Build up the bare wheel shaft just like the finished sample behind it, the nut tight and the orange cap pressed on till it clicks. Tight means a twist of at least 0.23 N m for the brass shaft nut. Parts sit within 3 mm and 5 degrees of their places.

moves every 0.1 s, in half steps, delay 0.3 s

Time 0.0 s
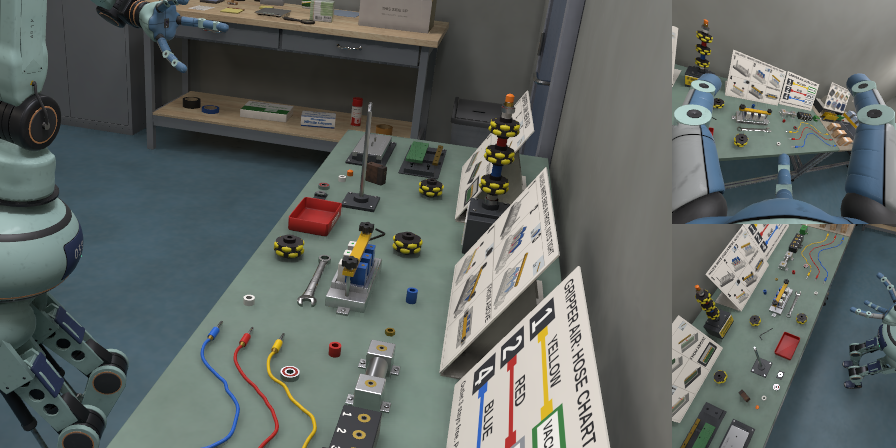C525 R427578644583507444444503417142t500418647i571541647m429541647e353530608

hold
B502502498
B507506493
B514512486
B520518479
B526523473
B532527469
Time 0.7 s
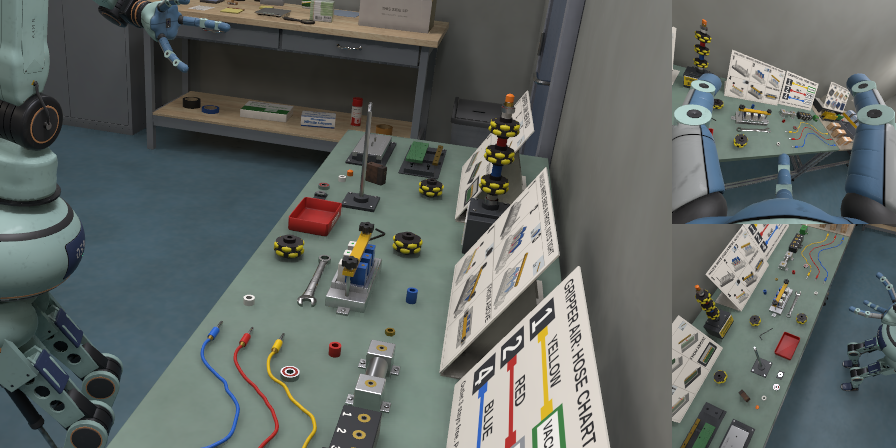C525 R429578644582507443443503418142t500418647i571541647m429541647e354530609

B536531465
B538532462
B539533461
B539533460
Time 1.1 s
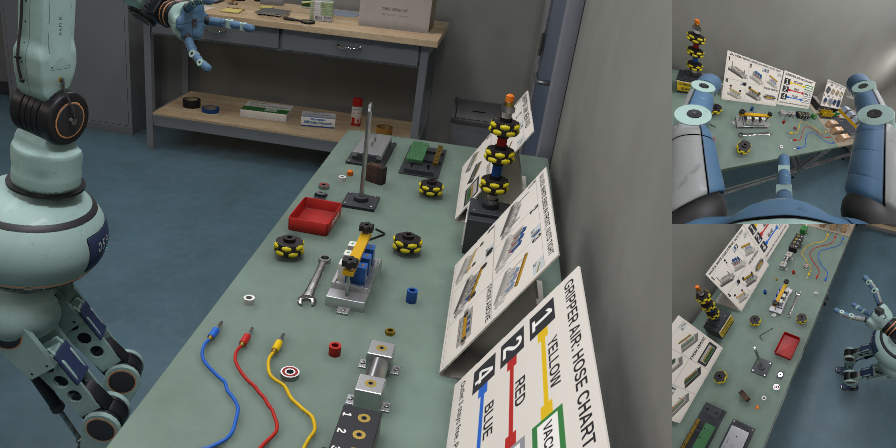C525 R442578649577507436436503423142t500418647i571541647m429541647e363530619

B538532462
B535530465
B530526469
B525522474
